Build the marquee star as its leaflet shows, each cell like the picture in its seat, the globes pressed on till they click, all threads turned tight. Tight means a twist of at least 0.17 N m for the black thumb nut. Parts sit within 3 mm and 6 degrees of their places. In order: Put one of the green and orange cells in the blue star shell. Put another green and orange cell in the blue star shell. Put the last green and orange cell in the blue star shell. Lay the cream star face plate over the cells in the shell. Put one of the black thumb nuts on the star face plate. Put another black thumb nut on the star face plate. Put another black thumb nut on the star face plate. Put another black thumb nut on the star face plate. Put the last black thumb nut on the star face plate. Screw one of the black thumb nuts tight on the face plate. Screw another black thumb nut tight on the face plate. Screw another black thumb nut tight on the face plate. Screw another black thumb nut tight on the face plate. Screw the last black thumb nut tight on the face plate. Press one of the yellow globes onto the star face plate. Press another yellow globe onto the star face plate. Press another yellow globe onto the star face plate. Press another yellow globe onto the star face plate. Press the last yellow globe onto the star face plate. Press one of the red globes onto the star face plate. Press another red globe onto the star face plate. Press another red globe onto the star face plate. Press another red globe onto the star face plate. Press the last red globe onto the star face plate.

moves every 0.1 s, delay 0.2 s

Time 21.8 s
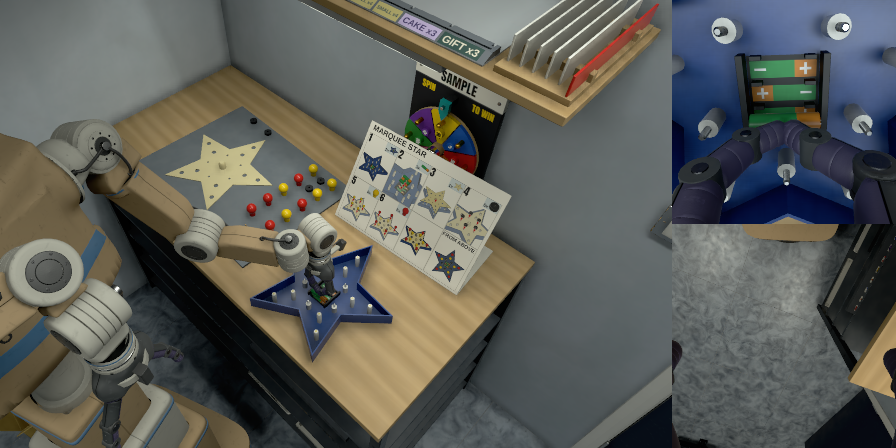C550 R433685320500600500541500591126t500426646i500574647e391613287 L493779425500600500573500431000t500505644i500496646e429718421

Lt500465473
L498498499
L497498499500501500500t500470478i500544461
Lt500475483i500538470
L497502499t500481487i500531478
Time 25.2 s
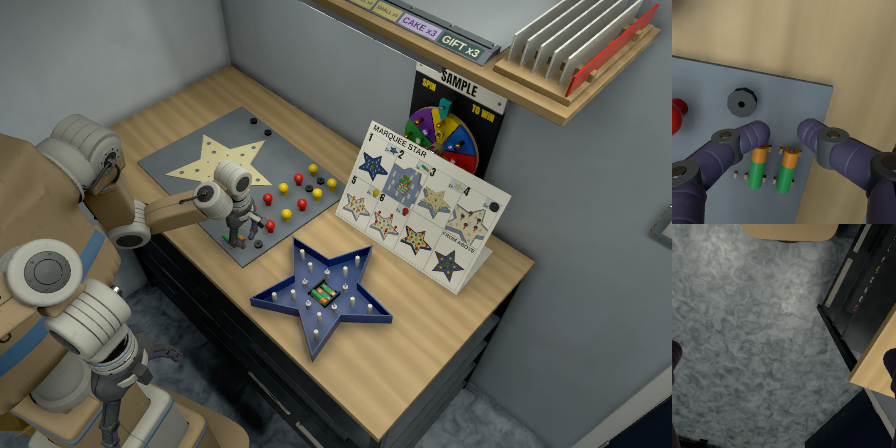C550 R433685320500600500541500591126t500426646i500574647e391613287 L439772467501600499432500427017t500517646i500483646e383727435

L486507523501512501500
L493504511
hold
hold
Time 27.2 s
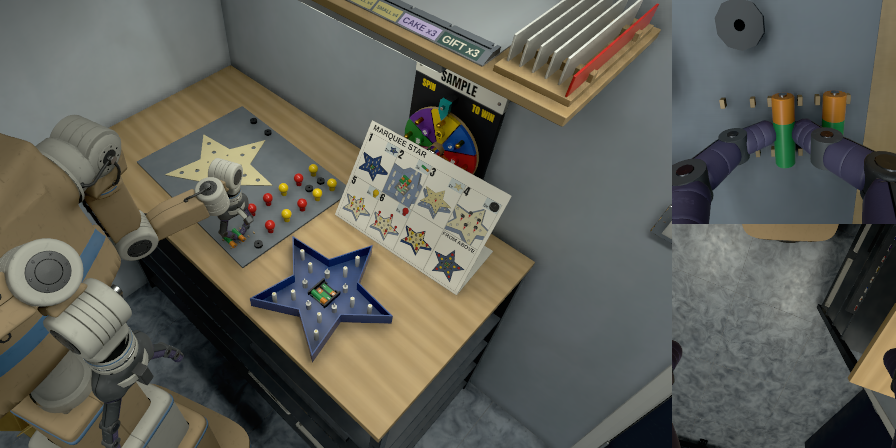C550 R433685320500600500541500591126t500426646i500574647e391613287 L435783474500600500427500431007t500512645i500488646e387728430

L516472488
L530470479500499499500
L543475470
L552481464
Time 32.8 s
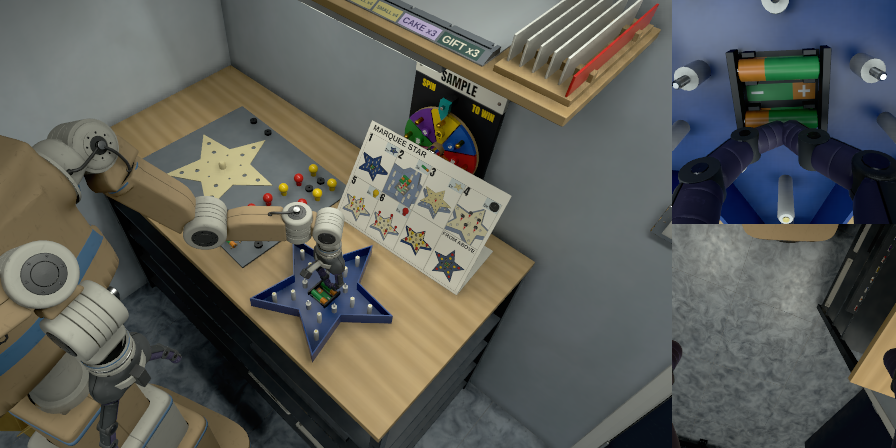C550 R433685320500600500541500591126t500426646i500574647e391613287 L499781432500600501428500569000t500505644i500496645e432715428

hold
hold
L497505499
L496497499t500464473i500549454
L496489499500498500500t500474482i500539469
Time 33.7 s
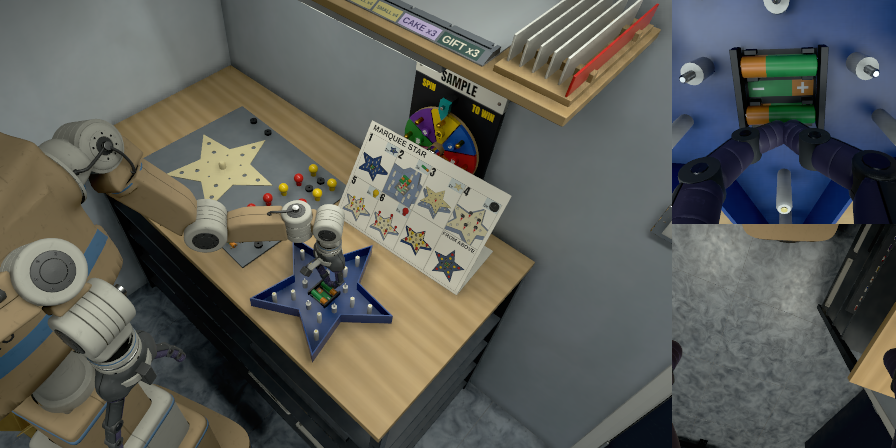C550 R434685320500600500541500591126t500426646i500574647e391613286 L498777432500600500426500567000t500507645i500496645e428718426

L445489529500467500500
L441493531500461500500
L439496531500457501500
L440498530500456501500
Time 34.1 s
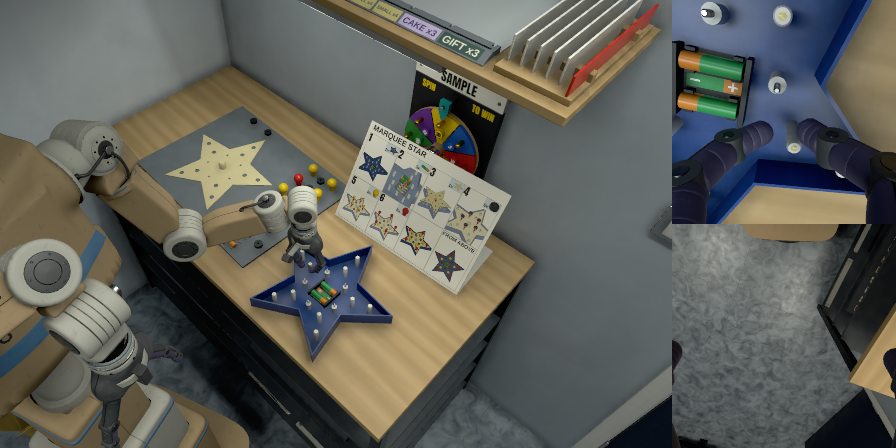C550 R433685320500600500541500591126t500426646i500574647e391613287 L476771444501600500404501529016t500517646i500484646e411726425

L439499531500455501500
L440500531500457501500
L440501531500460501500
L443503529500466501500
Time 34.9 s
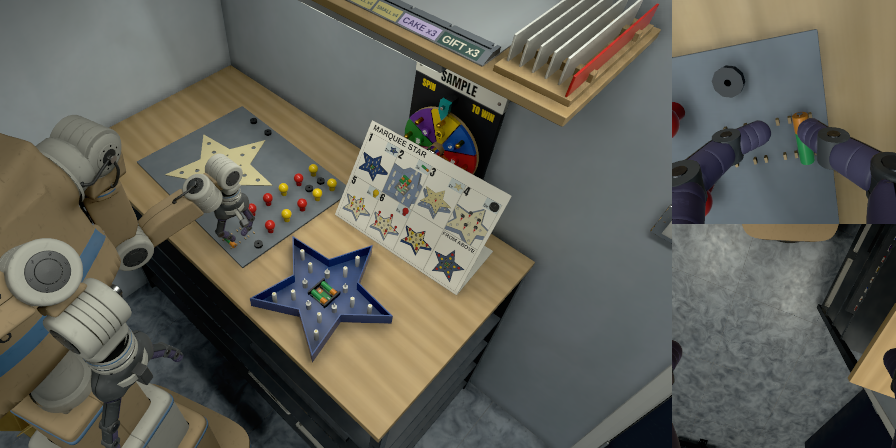C550 R433685320500600500541500591126t500426646i500574647e391613287 L433773467501600499423500436017t500517646i500484646e384729422

L495501502
hold
hold
L499503499
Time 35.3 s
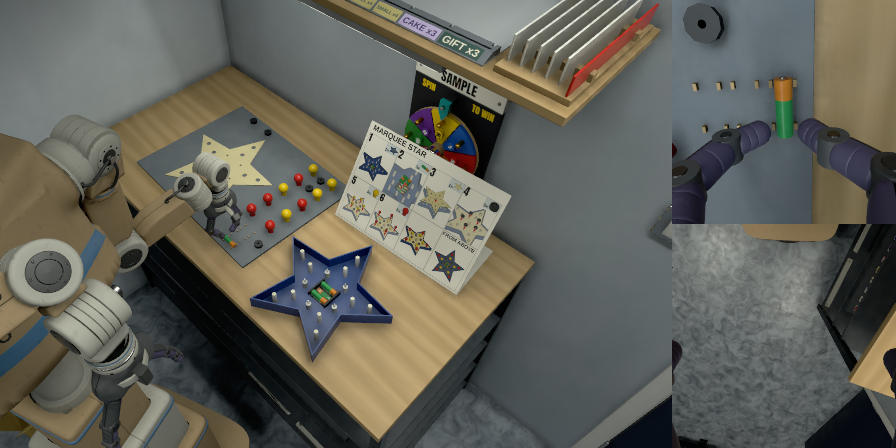C550 R433685320500600500541500591126t500426646i500574647e391613287 L429775469500600500427500431017t500517646i500484646e383729421

L499509499
L499514499
L500516499
L499515499
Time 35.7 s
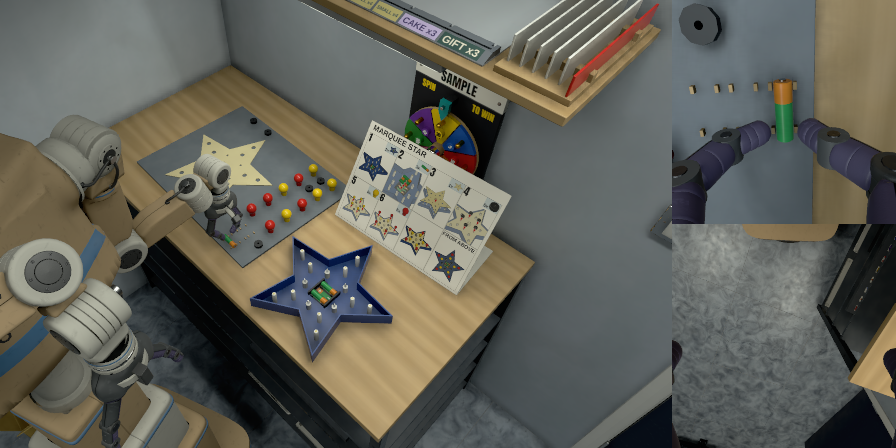C550 R433685320500600500541500591126t500426646i500574647e391613287 L429778469500600500427500432017t500517646i500484646e383729421

L499511499t500496500i500504500
L499505499
L499501500t500496500i500505500
Li500502500
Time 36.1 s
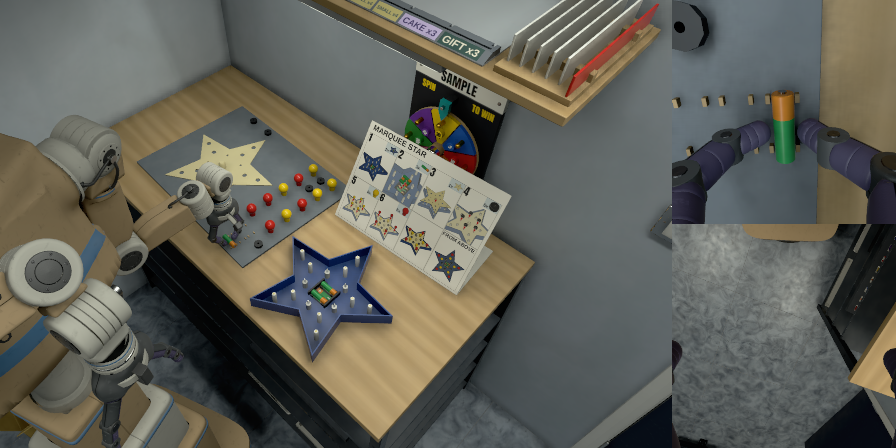C550 R433685320500600500541500591126t500426646i500574647e391613287 L429783469500600500427500432013t500515646i500486646e383729419

L499501500t500491496i500513494
Lt500481491i500527486
Lt500475486i500536478
L499498500i500534479
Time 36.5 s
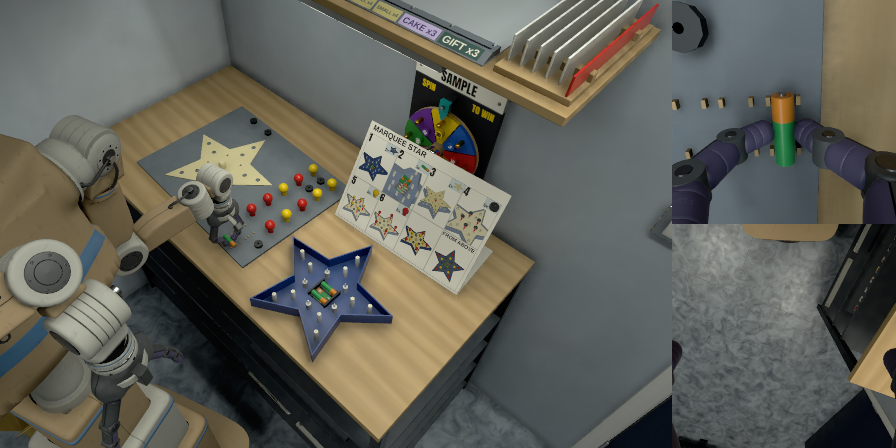C550 R433685320500600500541500591126t500426646i500574647e391613287 L429783469500600500427500432009t500513645i500488646e384729420

L500491499500502500500t500476487
L503482497500507500500
L515473489500521499500
L528470481500536499500
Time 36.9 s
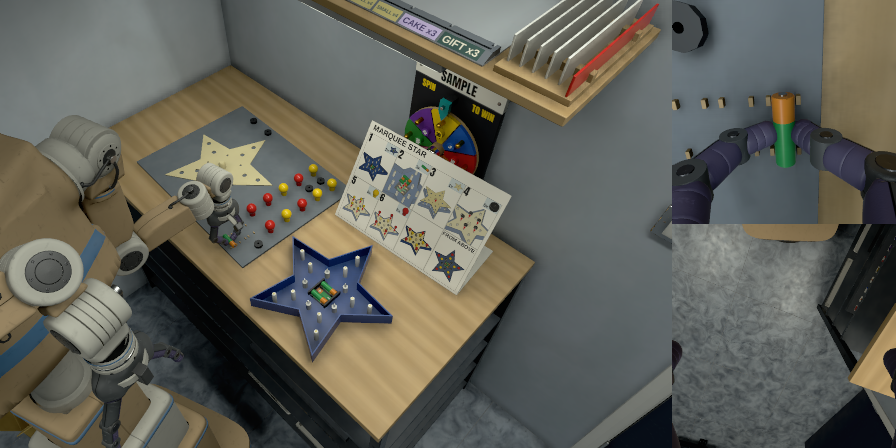C550 R433685320500600500541500591126t500426646i500574647e391613287 L430782469500600500426500433007t500512645i500489645e383729420

L537476476500547500500
L542482474500554500500
L540489475500555500500
L539492475500557500500
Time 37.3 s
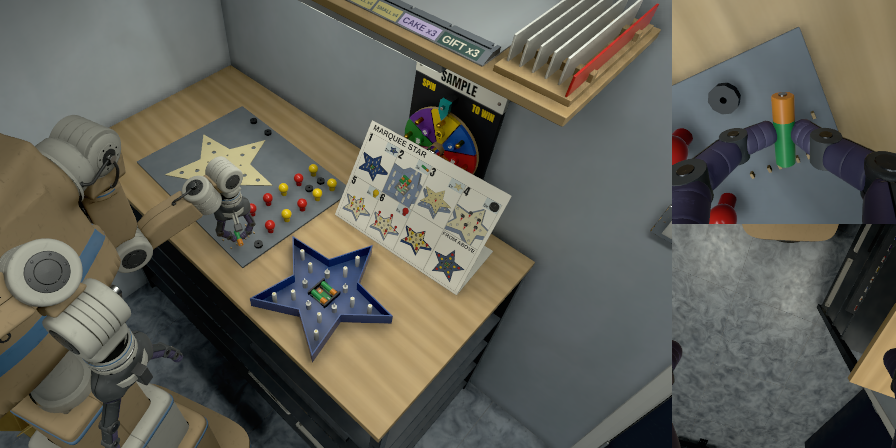C550 R433685320500600500541500591126t500426646i500574647e391613287 L444771460500600501401500489007t500512645i500489645e389729423

L536496476499557500500
L536497477499557500500
L536498477499558499500
L536498477500556499500
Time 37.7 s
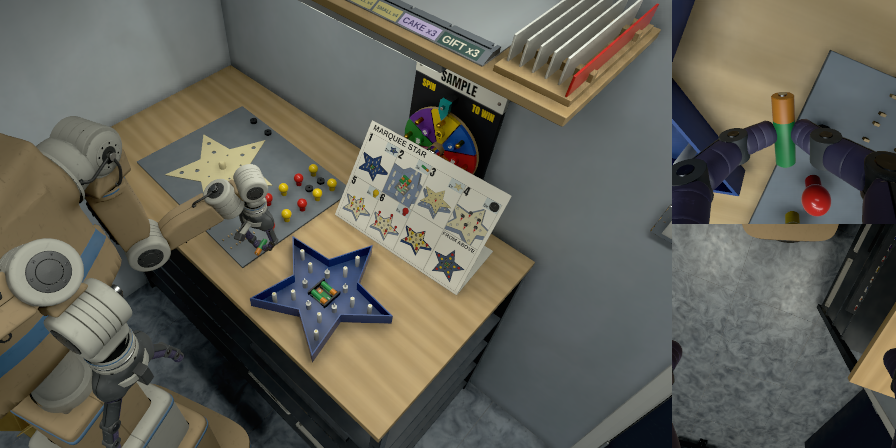C550 R433685320500600500541500591126t500426646i500574647e391613286 L458770451499600500418499557007t500512645i500489645e401728422

L536499477500556499500
L538500476500557500500
L540502474500557500500
L542504473500556499500
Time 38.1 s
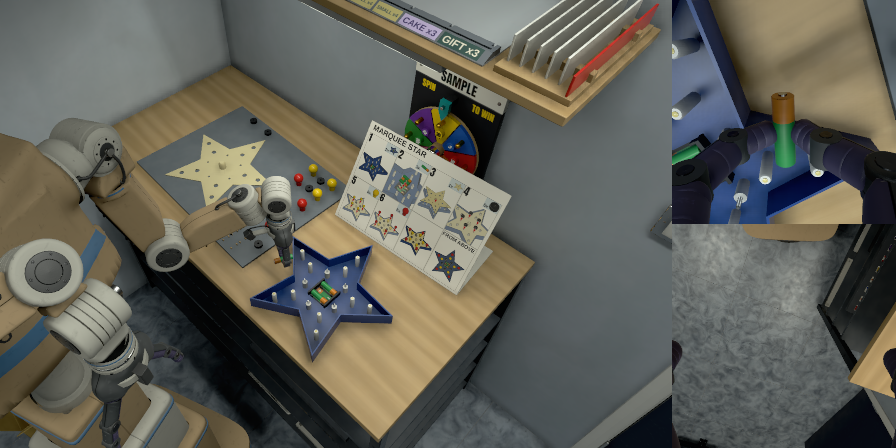C550 R433685320500600500541500591126t500426646i500574647e391613286 L473770442500600500484499599007t500512645i500489645e413725421

L541508474499549499500
L537512476499540499500
L524515484499527499500
L510515492500513499500
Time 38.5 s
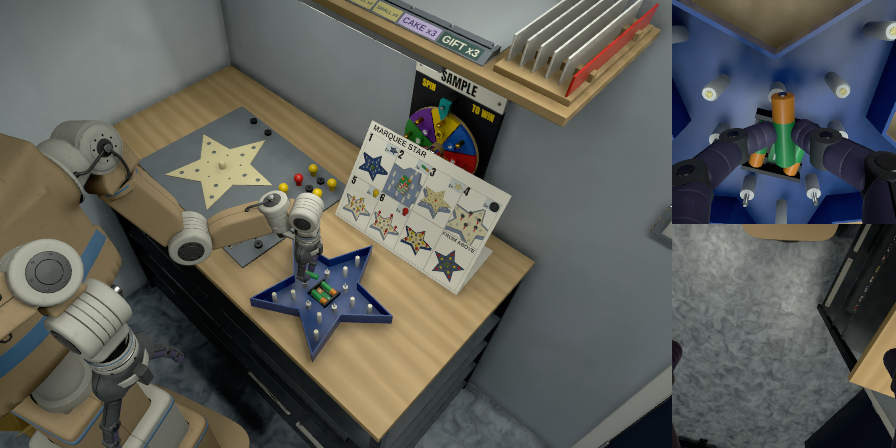C550 R433685320500600500541500591126t500426646i500574647e391613286 L491773431499600500555500584007t500512645i500489645e427719424

L502508497500504499500
L499502499
hold
hold
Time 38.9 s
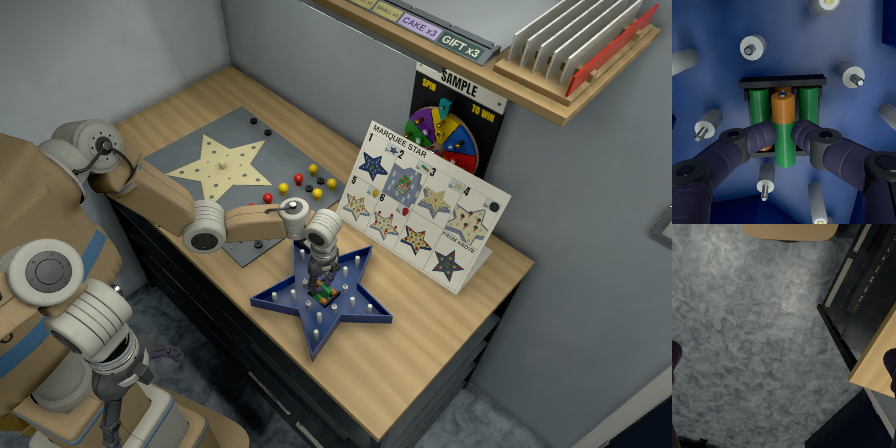C550 R433685320500600500541500591126t500426646i500574647e391613286 L496779428500600501570500572007t500512645i500489645e430717427

L498499499
L498500499
L498503499
L499505500
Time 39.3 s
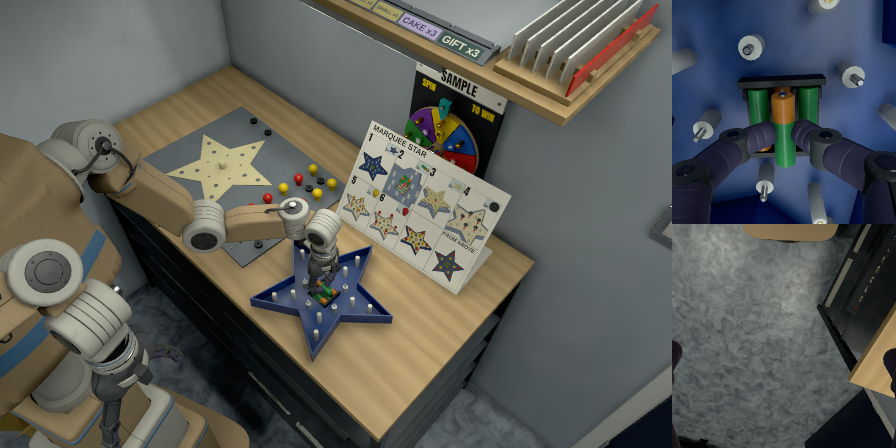C550 R433685320500600500541500591126t500426646i500574647e391613286 L496779428500600500569500572007t500512645i500489645e430717427

L499506500
L498505499
L498502499
hold
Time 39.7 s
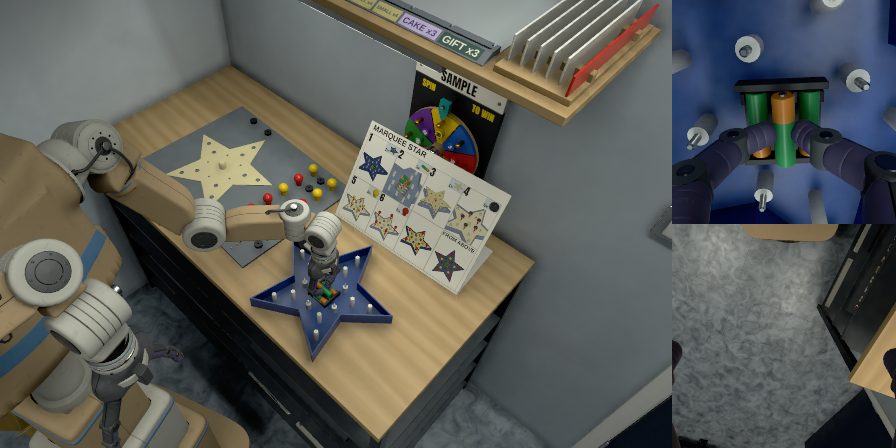C550 R433685320500600500541500591126t500426646i500574647e391613286 L496782428500600500569500572007t500512645i500488645e430717428

hold
Lt500482492i500527486
Lt500494497i500510496
L498501499500499500500t500501500i500499500
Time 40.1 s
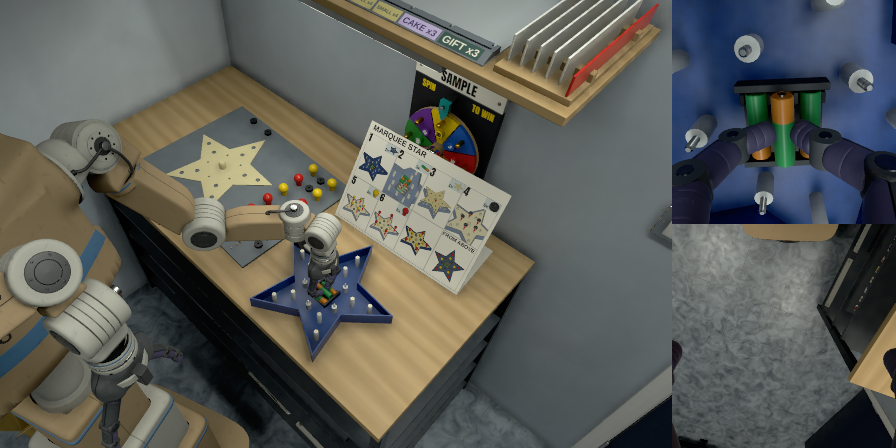C550 R433685320500600500541500591126t500426646i500574647e391613287 L496782428500600500569500572007t500511645i500488645e430717428

Lt500502500i500498500
hold
hold
L498500500500498500500t500502501
L498495499500490500500
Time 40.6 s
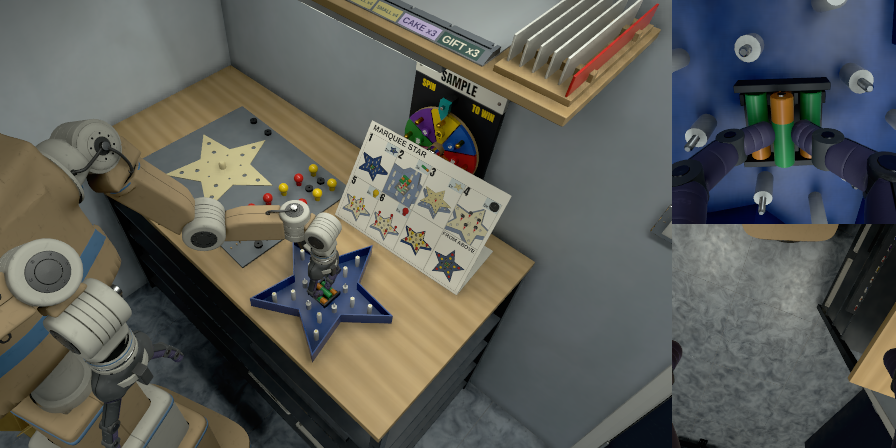C550 R433685320500600500541500591126t500426646i500574647e391613287 L496782428500600500569500573009t500512644i500487645e430717428

L499490499500478500500t500503501
L499487499500463500500
L498488500500452500500t500498501i500502501
L497492499500445500500i500502501
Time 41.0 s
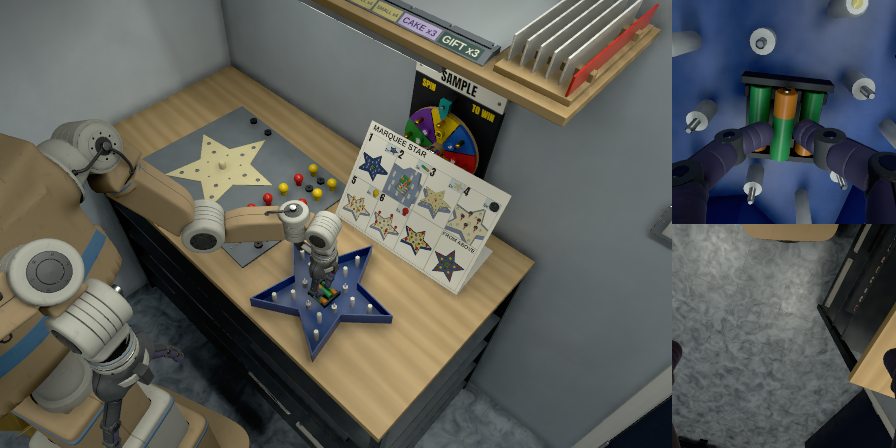C550 R434685320500600500541500591126t500426646i500574647e391613286 L496779428500600500545500589012t500515645i500486645e429717426

L498495499500442500500i500503501
L499497500500444500500t500496500i500504500
L499498500500446500500t500496500i500505500
L498500499501457500500t500496500i500505500
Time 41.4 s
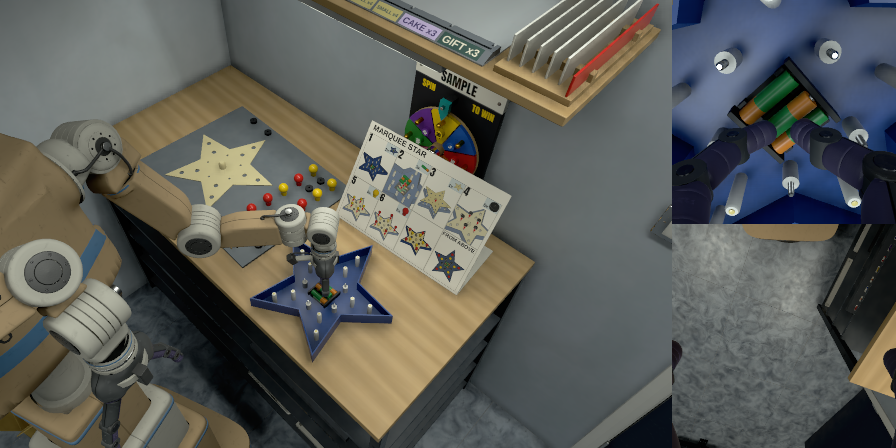C550 R433685320500600500541500591126t500426646i500574647e391613286 L496777428500600500467500595007t500512646i500489647e428718424

L498502499501469500500t500496500i500505500
L498505500500483499500t500498500i500502500
L499508500t500489495i500517492
L498512499t500475484i500536474
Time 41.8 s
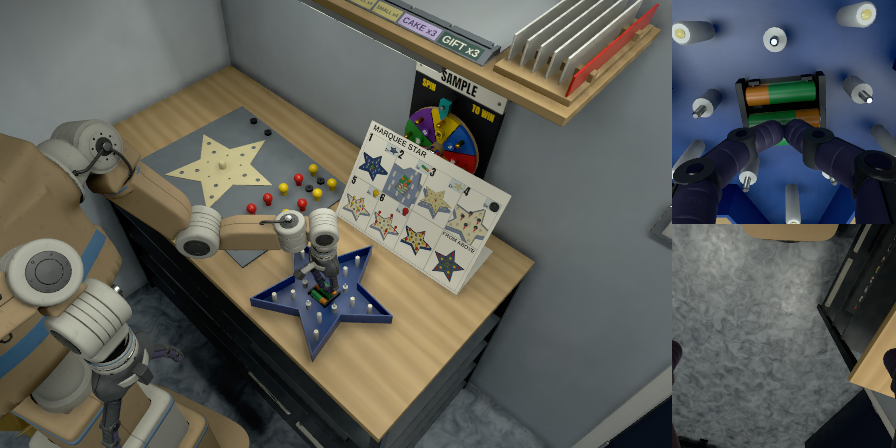C550 R433685320500600500541500591126t500426646i500574647e391613286 L496779428501600500427501569000t500507646i500493646e427719424

L498514499t500464472i500548454
L498514499t500464472i500548454
L498512500i500547455
L498512500t500466474
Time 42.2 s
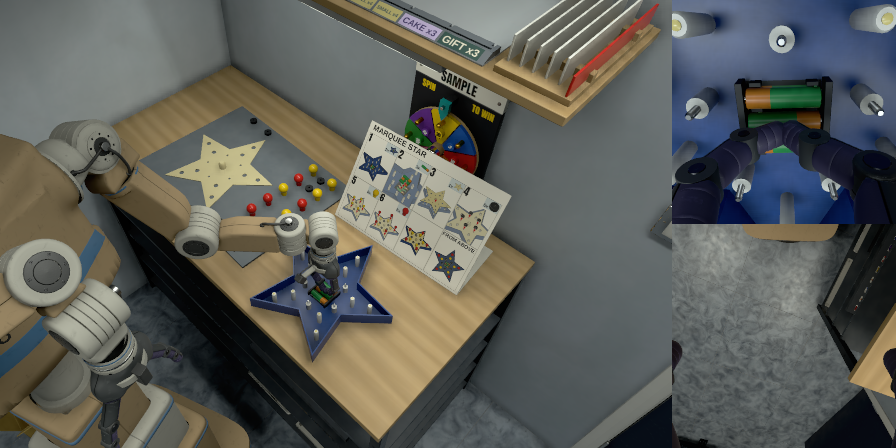C550 R433685320500600500541500591126t500426646i500574647e391613287 L496781428501600500427501568000t500504643i500495645e428718424

L498512500500501501500
hold
hold
hold
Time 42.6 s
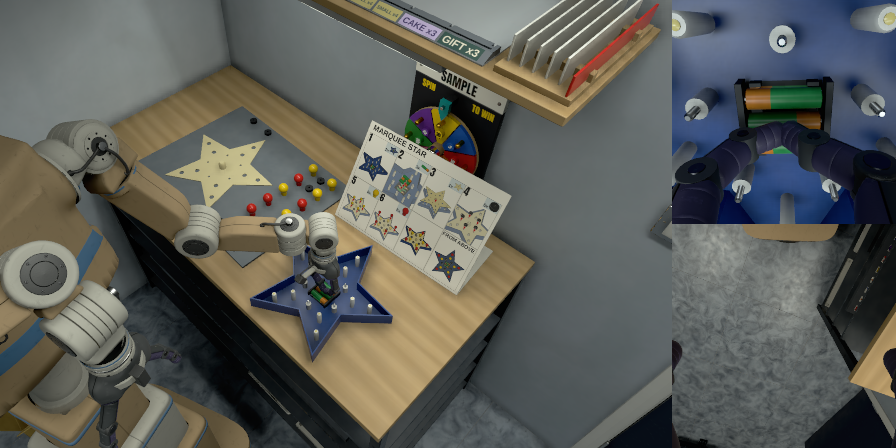C550 R433685319500600500541500591126t500426646i500574647e391613287 L496782428501600500427500568000t500504643i500495644e429718424

L497504500i500547456
L497497500
L498496500
hold
Li500548455e502498505
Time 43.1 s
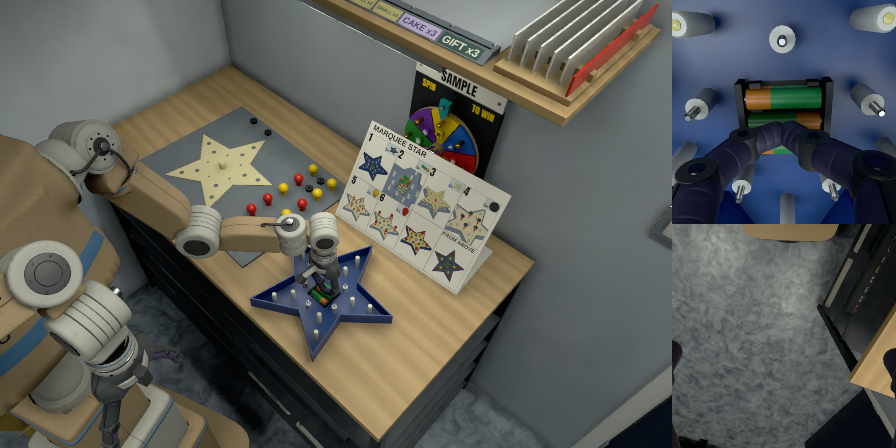C550 R434685320500600500541500591126t500426646i500574647e391613287 L496781428500600500427500568000t500504643i500495645e428718424

hold
Le507495508
Le510493509
Le511492510
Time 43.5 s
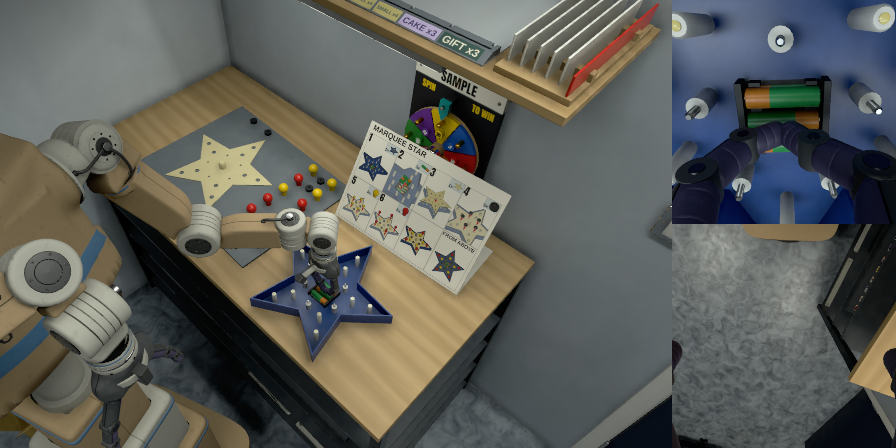C550 R433685320500600500541500591126t500426646i500574647e391613286 L496781428500600500427500569000t500504643i500495645e428718426

Lt500467474i500547455e512491510
Lt500472479i500543463e513489512
L498494499t500476482i500538468e512490509
L498488499499498501500t500492492i500519486e509493502
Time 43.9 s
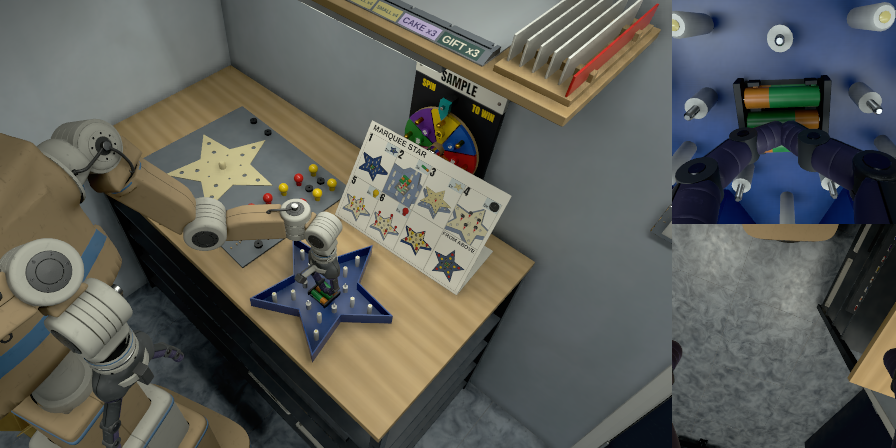C550 R433685320500600500541500591126t500426646i500574647e391613286 L496781428500600501428500569000t500504643i500495645e432715430

L498484500498489502500t500515501i500489500e507496495
L498487500495475503500t500525502i500474503
L498491500491461504500
L499492500489453504500t500514502i500482503
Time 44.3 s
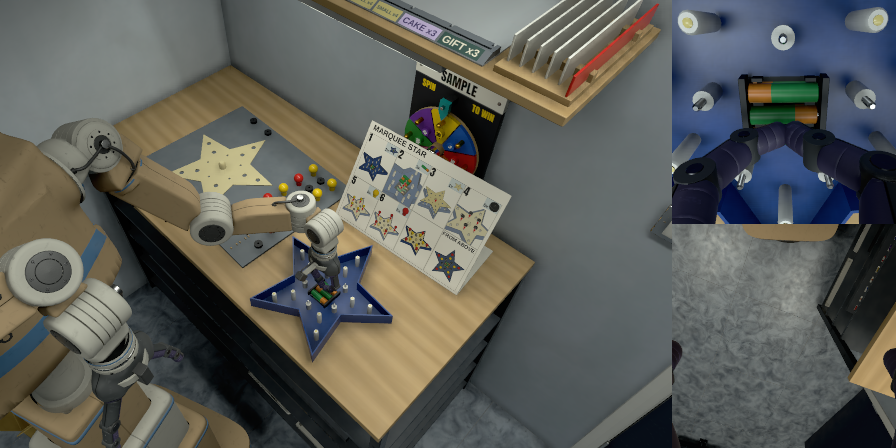C550 R433685320500600500541500591126t500426646i500574647e391613286 L496777428499600498421500561001t500511643i500494643e434714428

L498493501488449503500t500503501
L497494501488448500500i500499500
L496494500487447498500t500498500
L496494500488446495500i500501500
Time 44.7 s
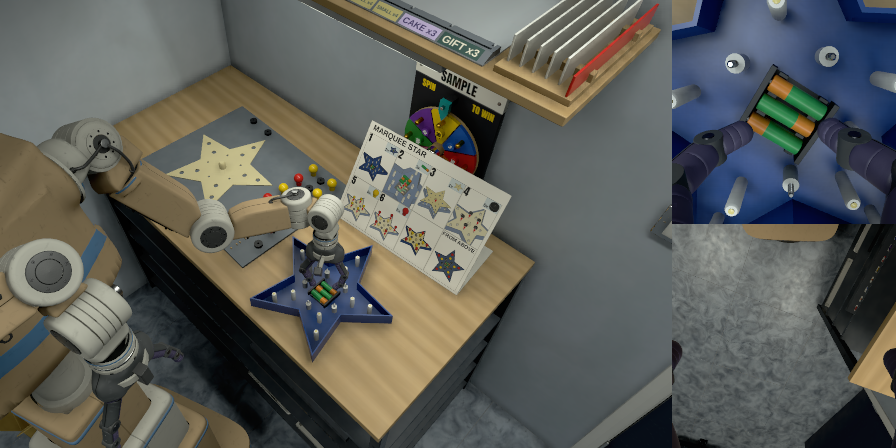C550 R433685320500600500541500591126t500426646i500574647e391613286 L496775428503598479401501489042t500529646i500471647e432716422

L496494499490448493500
L496495499491449491500t500499500
L496495499493451490500i500501499
L496495499495455490500
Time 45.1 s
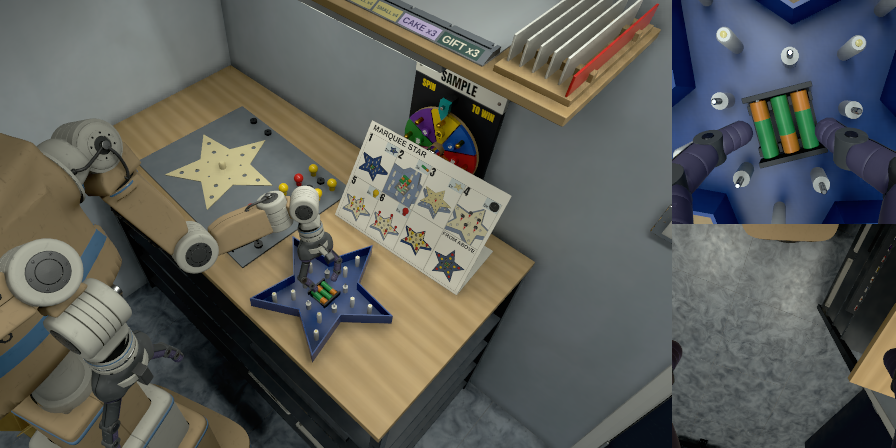C550 R433685320500600500541500591126t500426646i500574647e391613286 L496773428530592475436500423040t500528646i500472647e420721410

L497495498497462491500t500499501i500502500e455514505
L497497498498471493500t500499500i500501500
L497499498499478494500t500499500
L498500498500481495500
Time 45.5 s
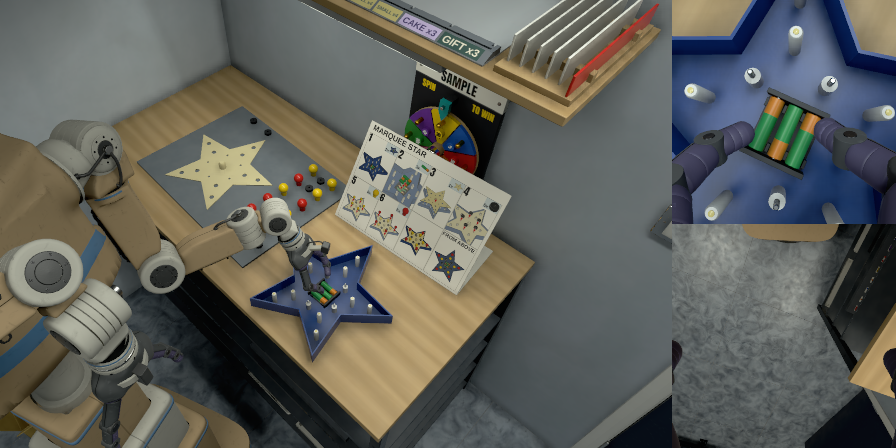C550 R433685320500600500541500591126t500426646i500574647e391613287 L495771428548587491481500402037t500527646i500473646e403727409

L498501498500485496500
L498500499
hold
hold
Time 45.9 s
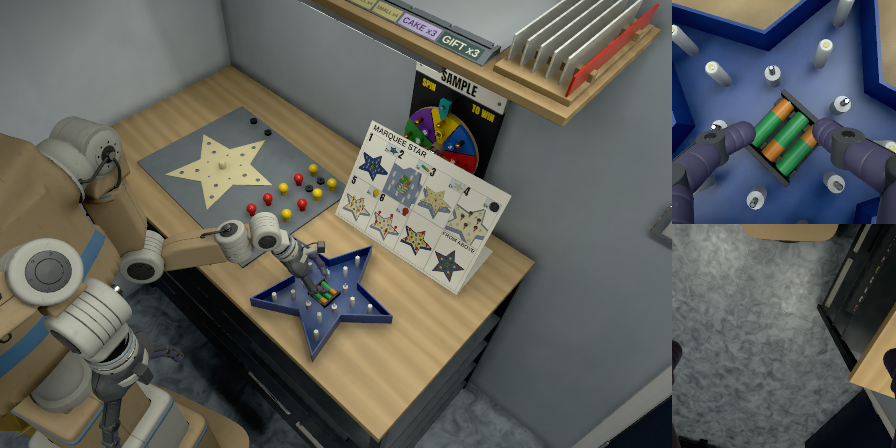C550 R433685320500600500541500591126t500426646i500574647e391613287 L495772428554584503505500400036t500526646i500474646e396728415

L497493503
L495488508500498500500
L489487522500496500500
L482489537500493500500
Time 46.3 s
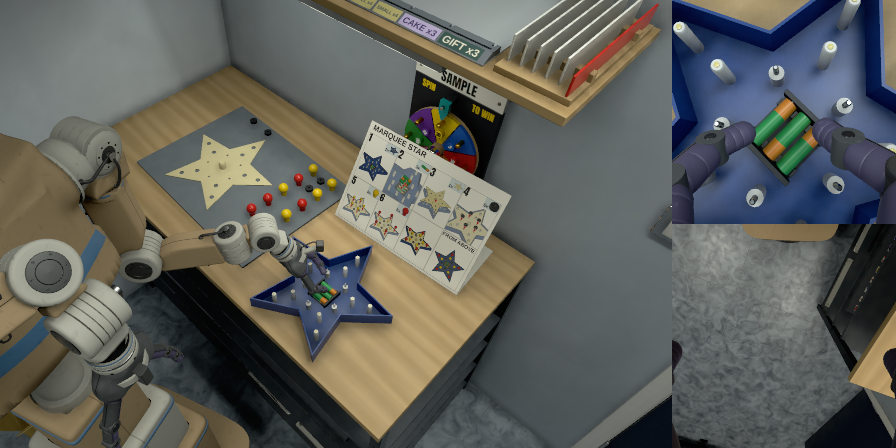C550 R433685320500600500541500591126t500426646i500574647e391613287 L494769430554584504507500400036t500527646i500474646e396728415

L474490550500489500500
L469490557501485500500
L464491560501482500500
L463491559500481500500
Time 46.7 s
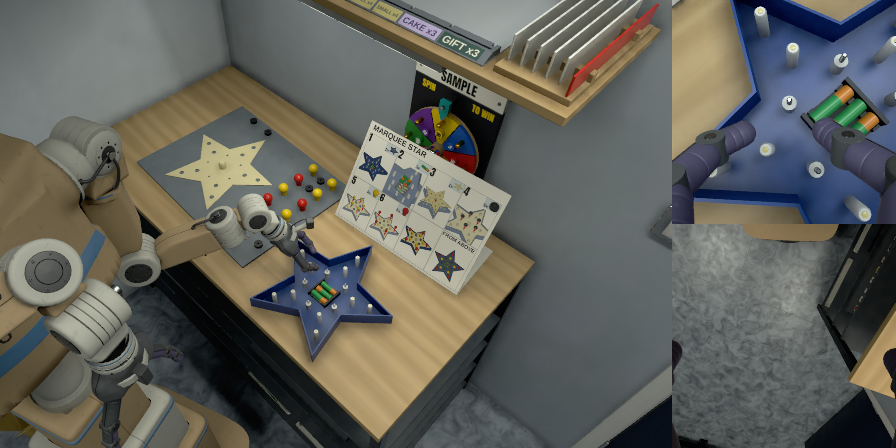C550 R433685320500600500541500591126t500426646i500574647e391613287 L485766448553584511521500402036t500526646i500474646e394728411

L460491558500479500500
L457491557501478500500
L455490555501477500500
L452490554500476500500
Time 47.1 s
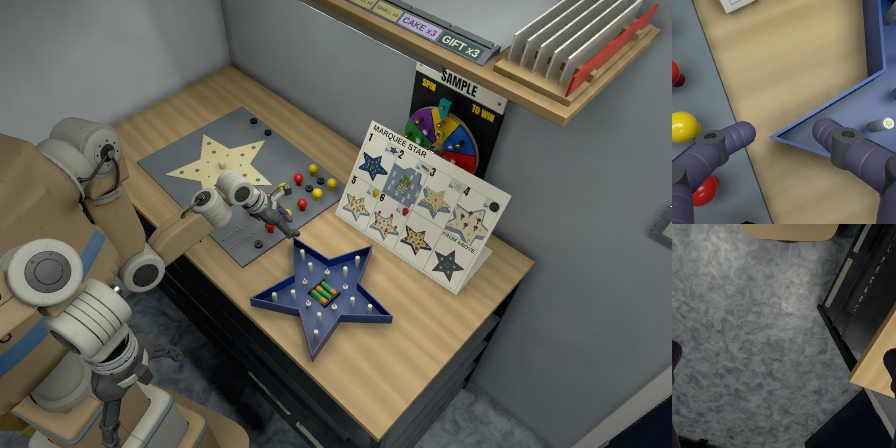C550 R433685320500600500541500591126t500426646i500574647e391613287 L468763475547584527550500414036t500526646i500474646e396727408

L450490551500476500500
L448490549501477500500
L446490547501478500500
L444490544501479501500
